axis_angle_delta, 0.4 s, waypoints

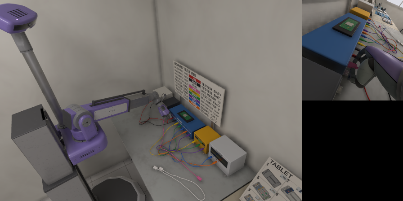R 724 78 28, 33 6 -94, -11 -99 -10, 0, tips 14 34 104, 18 63 104, 7 33 70, -7 29 63, -17 31 56. Base. Camera 27 -977 1098, 38 73 -57, 84 -53 -12

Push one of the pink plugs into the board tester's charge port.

position: 0.0 0.0 -0.1; rotation: 0.47 0.87 0.13 0.1; gripper: 0.6; thumb: 0.0 -0.5 0.0; index: -0.1 0.3 0.0; middle: 0.0 0.0 0.1; ring: -0.1 0.0 0.0; little: 0.0 0.0 0.1
base: 0.0 0.0 0.0
